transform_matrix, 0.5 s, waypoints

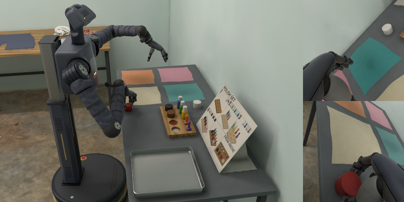R 301 56 40, 0 0 -100, 47 88 0, 54, tips 15 12 124, 24 81 125, 6 81 125, -10 40 66, -22 39 60. L 489 310 242, 0 0 -100, -100 8 0, 96, tips 15 12 123, 21 -106 124, 4 -106 125, -13 -107 122, -28 -104 102. Base. Camera 473 -1658 1070, -1 86 -50, 100 1 -1
right matrix: -0.883 0.470 -0.003 0.301 0.470 0.883 0.001 0.056 0.003 -0.001 -1.000 0.040; gripper: 0.054; thumb: 0.015 0.012 0.124; index: 0.024 0.081 0.125; middle: 0.006 0.081 0.125; ring: -0.010 0.040 0.066; little: -0.022 0.039 0.060
left matrix: -0.083 -0.997 -0.002 0.489 -0.997 0.083 0.001 0.310 -0.001 0.002 -1.000 0.242; gripper: 0.096; thumb: 0.015 0.012 0.123; index: 0.021 -0.106 0.124; middle: 0.004 -0.106 0.125; ring: -0.013 -0.107 0.122; little: -0.028 -0.104 0.102
base: 0.000 0.000 0.000

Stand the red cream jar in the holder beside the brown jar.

right matrix: -0.883 0.470 -0.003 0.300 0.470 0.883 0.001 0.056 0.003 -0.001 -1.000 0.040; gripper: 0.030; thumb: 0.016 0.032 0.122; index: 0.023 0.069 0.125; middle: 0.006 0.069 0.124; ring: -0.010 0.040 0.064; little: -0.021 0.039 0.057
